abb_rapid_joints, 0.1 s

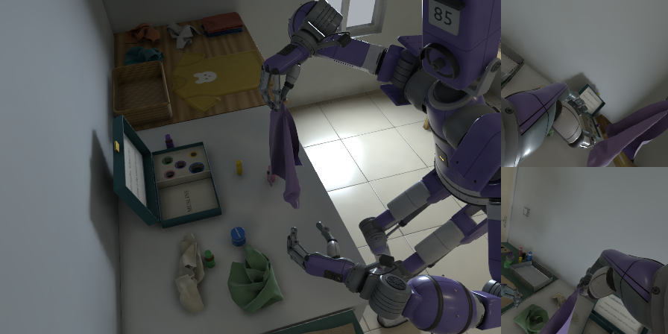R joints 128 40 -54 112 69 -80 58, 529 -43 443, 28 35 -89, 89 24 38, 0, tips 12 45 124, 21 49 125, 2 49 125, -12 47 122. L joints 40 47 -6 108 116 -39 28, 519 161 221, 0 -100 -4, -100 0 0, 47, tips 15 -16 125, 21 -78 125, 4 -78 125, -12 -78 122. Torso joints 371. Base. Camera 745 625 971, -14 -68 -72, -97 26 -5
T_ROB_R: MoveAbsJ [128.0,40.1,-54.2,112.4,69.4,-80.3,57.9], vmax, fine, tool0;
T_ROB_R: g_MoveTo 0.0;
T_ROB_R: Set_thumb [12.2,44.6,123.9];
T_ROB_R: Set_index [21.5,49.1,125.3];
T_ROB_R: Set_middle [2.1,48.6,124.6];
T_ROB_R: Set_ring [-12.4,47.2,122.0];
T_ROB_L: MoveAbsJ [40.0,47.4,-5.7,108.0,115.6,-39.2,28.4], vmax, fine, tool0;
T_ROB_L: g_MoveTo 47.2;
T_ROB_L: Set_thumb [15.0,-15.7,124.8];
T_ROB_L: Set_index [21.3,-77.8,125.1];
T_ROB_L: Set_middle [4.3,-78.0,125.4];
T_ROB_L: Set_ring [-12.4,-77.9,122.0];
Set_torso [371.0];
Set_base [0.0,0.0,0.0];

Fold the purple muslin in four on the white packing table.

T_ROB_R: MoveAbsJ [128.0,40.1,-54.2,112.4,69.4,-80.4,57.8], vmax, fine, tool0;
T_ROB_R: Set_thumb [20.1,79.5,104.6];
T_ROB_R: Set_index [18.3,25.9,113.1];
T_ROB_R: Set_middle [5.1,39.1,119.2];
T_ROB_R: Set_ring [-12.4,47.3,122.0];
T_ROB_L: MoveAbsJ [39.9,47.3,-5.7,108.0,115.6,-39.2,28.4], vmax, fine, tool0;
T_ROB_L: g_MoveTo 47.4;
T_ROB_L: Set_thumb [15.0,-15.8,124.8];
T_ROB_L: Set_index [21.4,-78.6,125.3];
T_ROB_L: Set_middle [4.1,-78.4,124.7];
T_ROB_L: Set_ring [-12.1,-77.3,121.7];
Set_base [0.0,-0.1,0.0];
